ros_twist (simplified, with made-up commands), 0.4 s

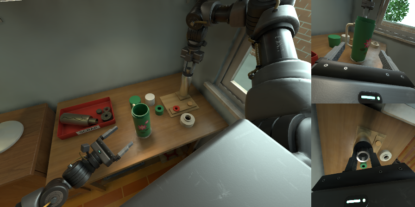R 543 -541 224, 0 0 -100, -94 -33 0, 33. L 413 -51 129, 26 -97 0, -97 -26 0, 102. Base. Camera 116 -42 658, 55 -35 -76, -54 -84 0

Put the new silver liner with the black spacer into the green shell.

right_twist: {linear: {x: -0.078, y: 0.051, z: 0.041}, angular: {x: 0.00, y: 0.00, z: 0.37}}
right_gripper: {position: 0.025}
left_twist: {linear: {x: 0.055, y: -0.188, z: 0.003}, angular: {x: 0.00, y: 0.00, z: 0.00}}
left_gripper: {position: 0.102}
cmd_vel: {linear: {x: 0.000, y: 0.000}, angular: {z: 0.000}}
